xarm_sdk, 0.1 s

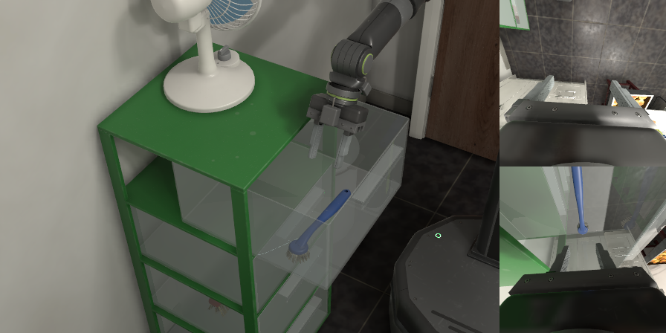R 371 -321 867, 48 0 -88, 1 100 1, 50. L 641 235 1049, 0 0 -100, 0 100 0, 110. Camera 1346 203 1884, -59 -43 -68, -55 83 -5
right.set_servo_cartesian([371.3, -321.1, 866.6, 179.5, 28.4, 179.4])
right.set_gripper_position(386)
left.set_servo_cartesian([641.5, 234.6, 1049.3, 179.9, -0.1, -180.0])
left.set_gripper_position(850)

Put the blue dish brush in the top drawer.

right.set_servo_cartesian([374.4, -320.8, 915.0, 179.4, 28.4, 179.5])
